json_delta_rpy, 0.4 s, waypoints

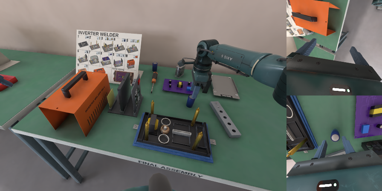R 628 -181 894, -2 1 -100, 100 -8 -2, 49. L 308 407 1067, 43 -1 -90, -89 17 -42, 110. Base. Head 6 41. Camera 114 9 1295, 75 8 -65, 10 -99 0

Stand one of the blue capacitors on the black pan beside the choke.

{"right": {"position": {"x": 3.2, "y": -2.0, "z": -46.5}, "rotation": {"roll": -0.9, "pitch": -1.2, "yaw": 0.0}}, "left": {"position": {"x": -0.3, "y": 0.1, "z": 0.1}}, "base": {"forward": -0.1, "left": 0.0, "turn_left": 0.0}}
